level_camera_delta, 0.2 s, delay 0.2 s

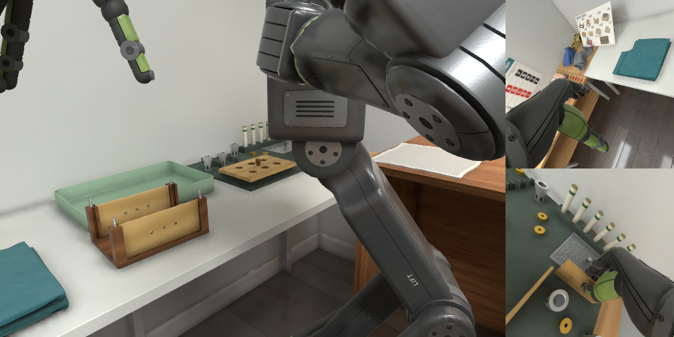R 195 351 1518, 0 100 -1, -78 0 63, 2, tips 16 36 124, 22 54 126, 4 53 124, -13 49 122, -27 50 110. L -157 16 333, 1 100 0, 99 -1 12, 96, tips 15 12 123, 21 -106 124, 4 -106 125, -13 -107 122, -28 -104 102. Base. Camera 1192, -1 31 95, 100 3 0

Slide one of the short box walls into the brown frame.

R450467470500488500498t499508498i499493497m500500501r501497498l500500500 L500500500 B500500500
